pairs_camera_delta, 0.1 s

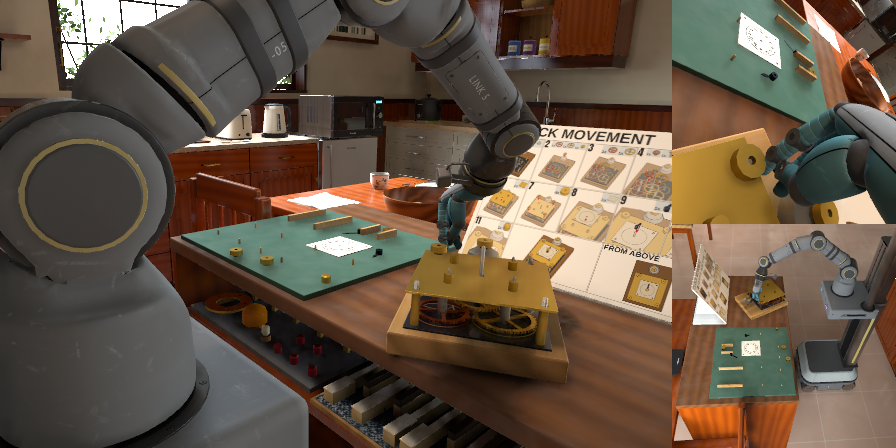R 179 31 765, -1 96 27, -19 -27 95, 0, tips 14 48 97, 23 42 105, 4 35 100. Base. Camera 323, 1 -97 -26

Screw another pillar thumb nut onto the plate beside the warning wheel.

position x=-1 y=+1 z=-4 rotation rx=-0.2 ry=-0.4 rz=+0.0 grip=+24 thumb thumb_x=-2 thumb_y=-31 thumb_z=+7 index index_x=-2 index_y=+19 index_z=+1 middle middle_x=+0 middle_y=+24 middle_z=+5 | base forward=+0 left=+0 turn_left=+0.0
